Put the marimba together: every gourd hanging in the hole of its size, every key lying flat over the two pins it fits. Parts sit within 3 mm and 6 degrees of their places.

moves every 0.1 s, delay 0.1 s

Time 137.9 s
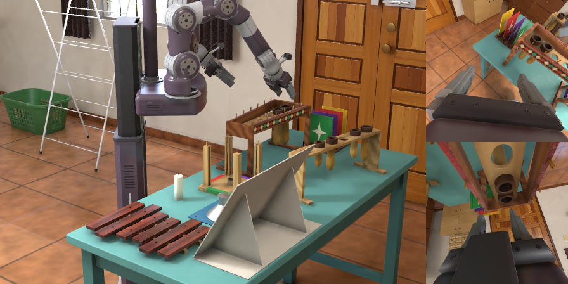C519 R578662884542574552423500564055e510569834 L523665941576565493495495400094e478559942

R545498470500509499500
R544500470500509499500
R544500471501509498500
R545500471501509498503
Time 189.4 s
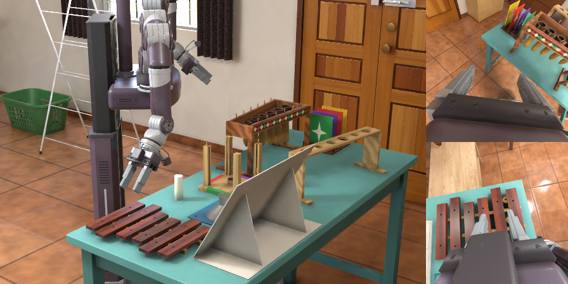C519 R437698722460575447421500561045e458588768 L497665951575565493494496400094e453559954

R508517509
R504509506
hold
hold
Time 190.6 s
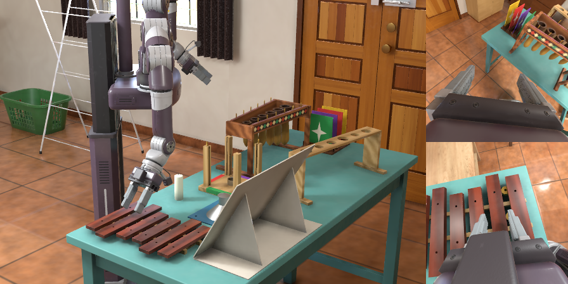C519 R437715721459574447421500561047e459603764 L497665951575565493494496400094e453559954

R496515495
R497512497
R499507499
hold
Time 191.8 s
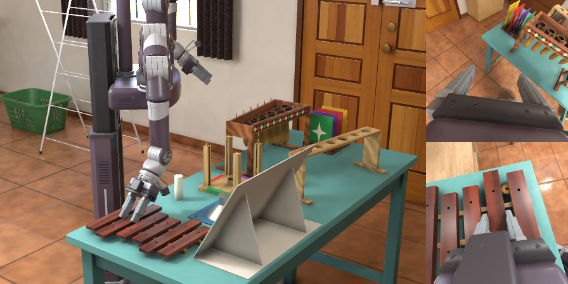C519 R435722718459574447421500561039e457611762 L497665951575565493494496400094e453559954

R500476501
R500464501
R500454501
R500448500
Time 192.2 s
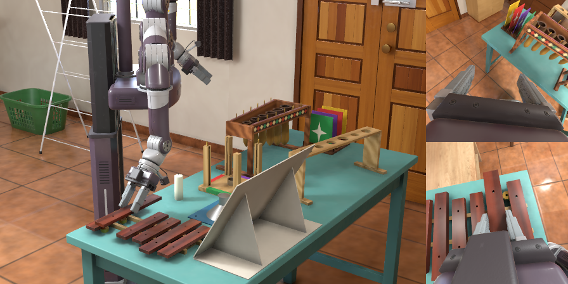C519 R435710718460574447420501561039e457602763 L497665951575565493495496400094e453559954

R500445500500500501500
R502445503
R506445505500499500500
R513448510501497500500
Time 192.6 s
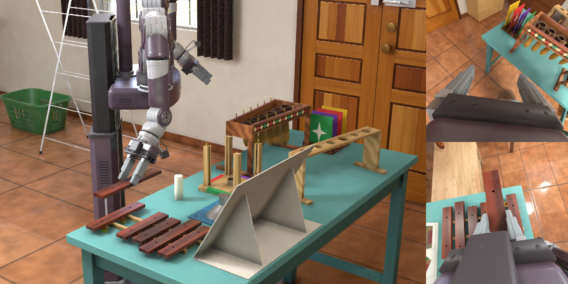C519 R436687719460574446420501560039e456581770 L497665951575565493495496400094e453559954

R520452516501495500500
R528460523501493500500
R534468528502492500500
R538477531502491500500
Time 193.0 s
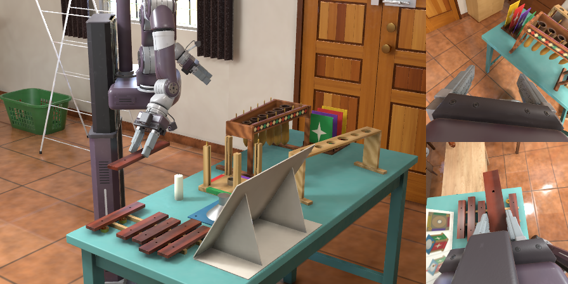C519 R446667728466575444415500552039e459562784 L497665951575565493495496400094e453559954

R541485533502490499500
R542492534502489499500
R542495535502489499500
R542498536502489499500
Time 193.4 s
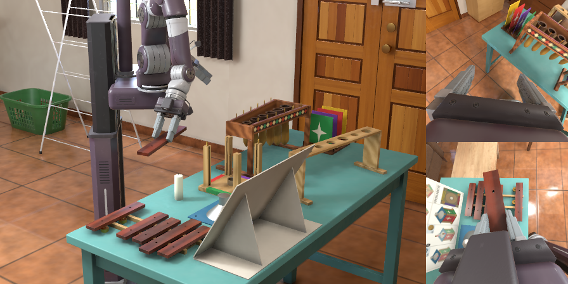C519 R464662742475577441408500539039e466554797 L497665951575565493495496400094e453559954

R542500536501489499500
R542500537501488499500
R541500538502488499500
R541500538502489500500
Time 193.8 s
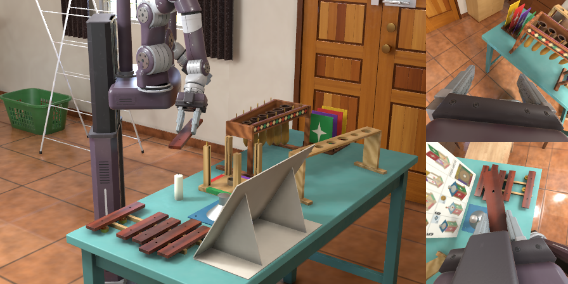C519 R482661758486578439403500523039e473551807 L497665951575565493495496400094e453559954

R541500538501489500500
R540501539501488500500
R539501540501488499500
R538500540501488499500
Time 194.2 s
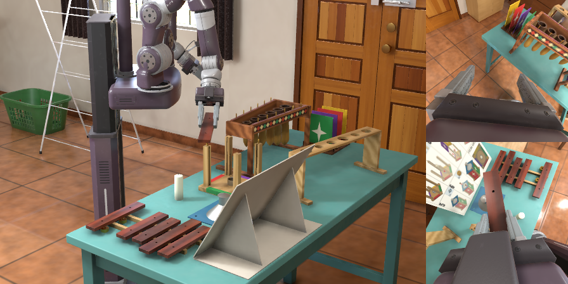C519 R500662776496578438400499507039e481551817 L498665951575565493495496400094e453559954

R539500542501488500500
R538500542501489500500
R537500542501489500500
R536500543501488500500
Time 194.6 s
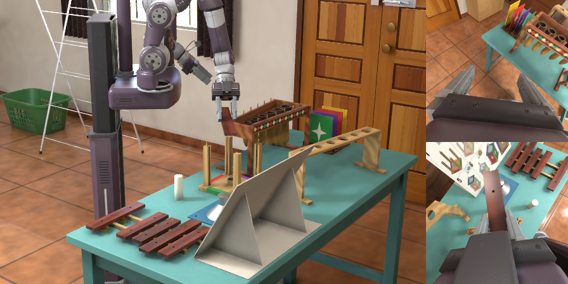C519 R516662794506578438401500490039e488552828 L498665951575565493495496400094e453559954

R536500544501488499500
R534500544500489499500
R533500545500489500500
R533500547500488500500
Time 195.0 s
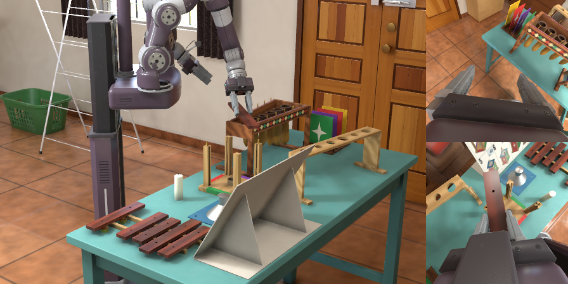C519 R531662814516578440404500473039e493554839 L498665951575565493495496400094e453559954

R532500547500488499500
R531500547500488499500
R530500547500488499500
R530500548500488499500
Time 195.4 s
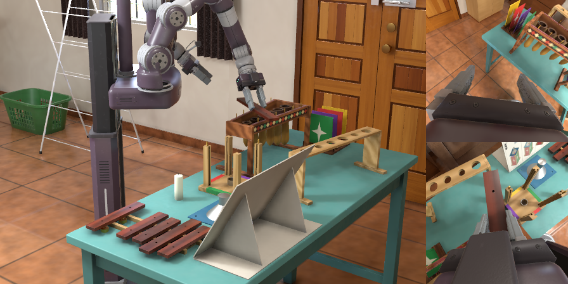C519 R545662834527578443410499457039e496558850 L498665952575565493495496400094e453559954

R530499548500488499500
R529499548500489499500
R528499549500489499500
R527500550500488499500
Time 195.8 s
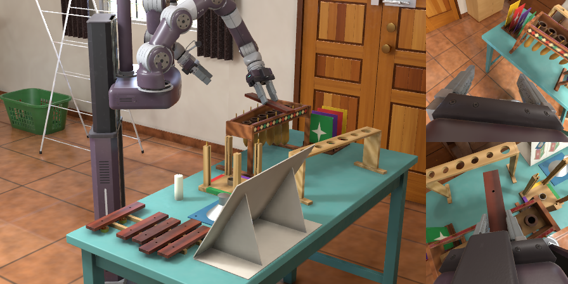C519 R558662856536577447418499443039e499564860 L498665952575565493495496400094e453559954

R527500550499488499500
R526499550499488498500
R526500550500488498500
R525502549500488498500
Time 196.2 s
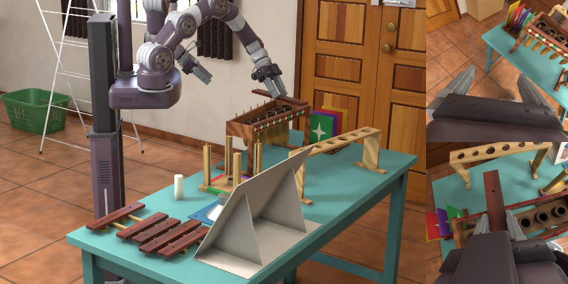C519 R570662878545576453429499430039e501573870 L498665952575565493495496400094e453559954

R524505547500489498500
R517509535500492499500
R510512520500495499500
R504508510501497499500
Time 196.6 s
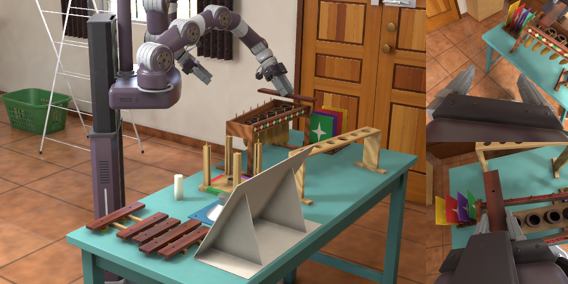C519 R578665895551575458438499422039e504586879 L498665952575565493495496400094e453559954

R501503503
hold
hold
hold
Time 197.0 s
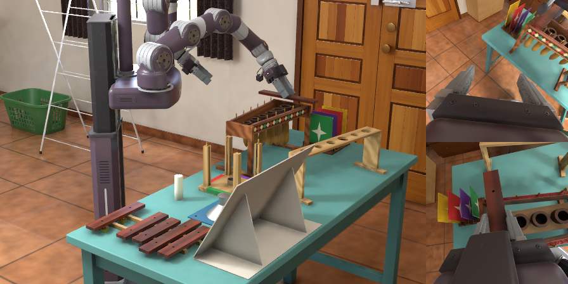C519 R579667897553575460440500420039e505589880 L498665952575565493495496400094e453559954

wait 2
R498498497
hold
R498499498
hold
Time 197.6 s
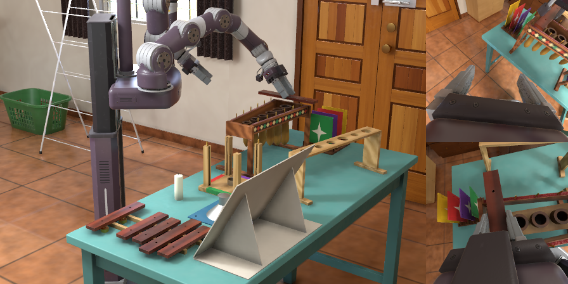C519 R579667896553575460440500420039e505589879 L498665952575565493494496400094e453559954

hold
R496498502500499499500
R494498504
R495499503
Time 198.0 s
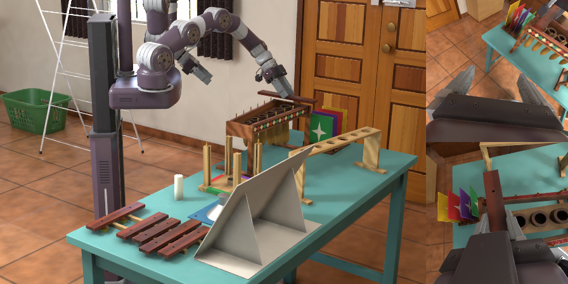C519 R578667897554574460440500420039e504588880 L498665952575565493494496400094e453559954

hold
R499499499
hold
hold
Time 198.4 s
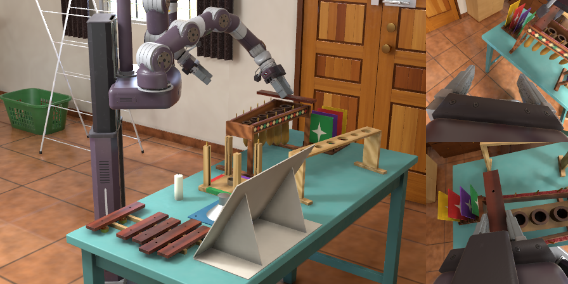C519 R578667898554575460440500420039e503588880 L498665952575565493494496400094e453559954

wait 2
R499500499
R499502499
R499502499
R499502499
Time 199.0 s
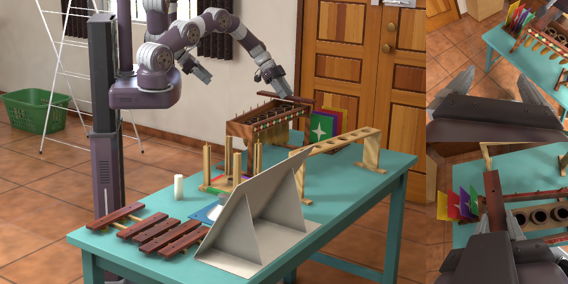C519 R578668898553575460440500420039e504589880 L498665952575565493494496400094e453559954

R499503499
R499504499
R499504499
R499504499
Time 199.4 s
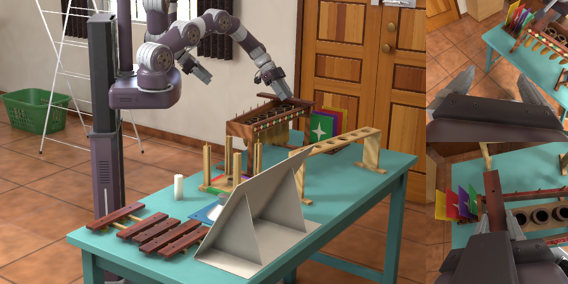C519 R578670898554575460440500420039e504590881 L498665952575565493494496400094e453559954

R499504499
R499504499
R499504499
R499504499
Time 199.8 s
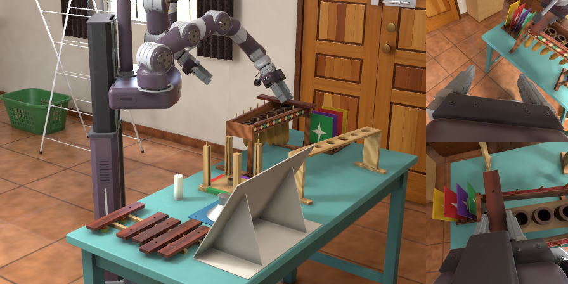C519 R578672898553575460440500420039e504592881 L498665952575565493494496400094e453559954

R499504499
R499503499
hold
R499499499
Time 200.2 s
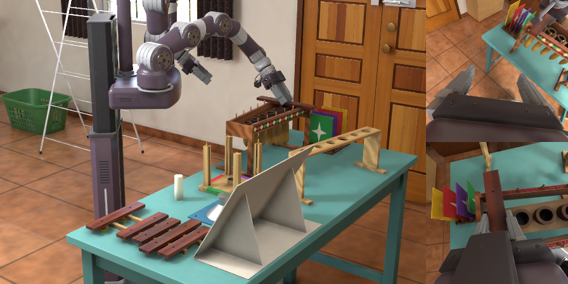C519 R578674898554574461440501420039e505593881 L498665952575565493494496400094e453559954

hold
hold
hold
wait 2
R498499499500500500510
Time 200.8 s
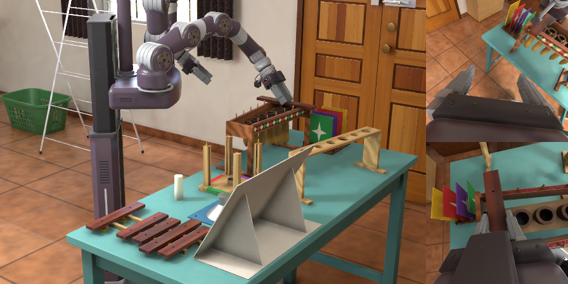C519 R578674898554574460440500420039e505593881 L498665952575565493494496400094e453559954

R498499499500500500506
R499498499
R499489498
R499479497501501500500
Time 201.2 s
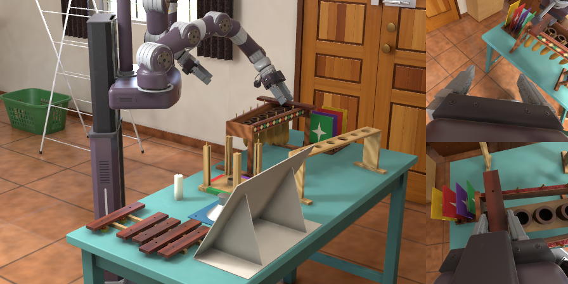C519 R578673898554574460440500420045e504593881 L498665952575565493494496400094e453559954

R495474491501502500500
R490474483500504501500
R484480469500507501500
R478488455501510501500
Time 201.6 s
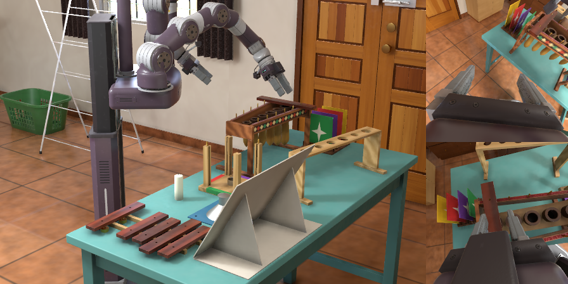C519 R575663893552575459437501422045e502584878 L498665952575565493494496400094e453559954

R474494449501512501500
R473497448501512501500
R472499448500512502500
R472500448500512502500
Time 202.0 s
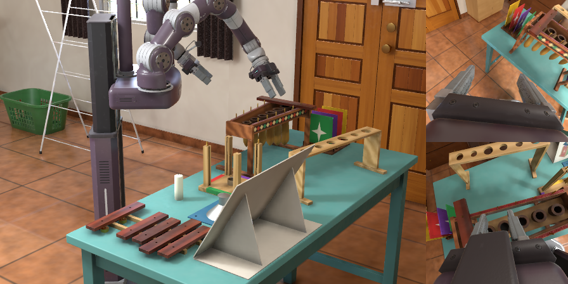C519 R564661871544576453425501433045e500571869 L498665951575565493494496400094e453559954

R473500448501513501500
R473500448501513501500
R472500448500512501500
R472500448500512501500
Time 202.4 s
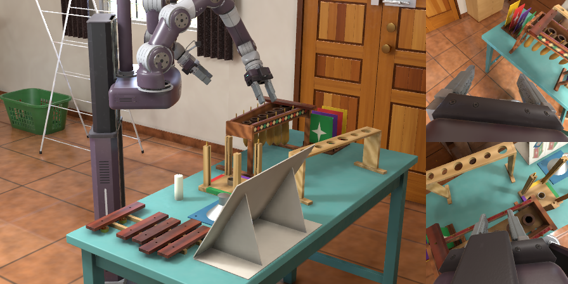C519 R553661849534578447415501448045e497563859 L498665952575565493494495400094e453559954

R472500449501512501500
R473500449501512501500
R473500449500513501500
R472499449500513501503
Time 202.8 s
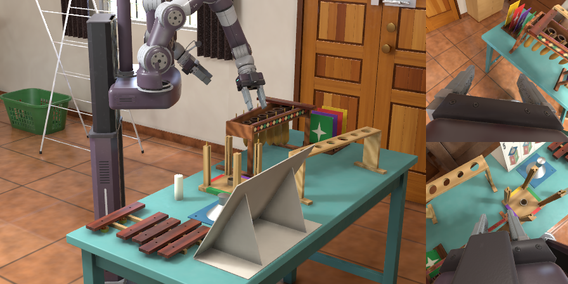C519 R542661827523579443407501463045e495557849 L498665951575565493494496400094e453559954

R472500450500512501500
R472500449500512500500
R472500449499512500500
R472500450499512500500
